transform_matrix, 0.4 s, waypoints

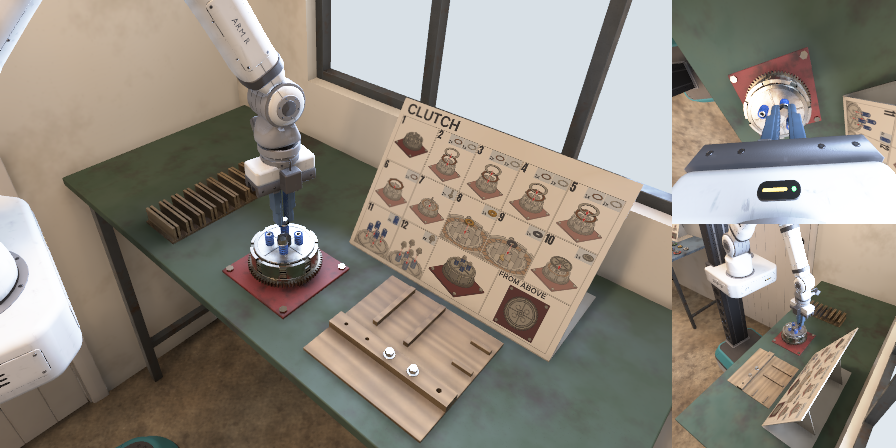R 534 7 112, -1 0 -100, 100 -1 -1, 11. Camera 188 -643 672, 45 64 -62, 82 -57 1
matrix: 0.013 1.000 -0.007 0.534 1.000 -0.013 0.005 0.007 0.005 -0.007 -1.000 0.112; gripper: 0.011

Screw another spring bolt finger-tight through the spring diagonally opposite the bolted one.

matrix: 0.806 0.592 -0.006 0.535 0.592 -0.806 -0.001 0.006 -0.005 -0.003 -1.000 0.113; gripper: 0.000
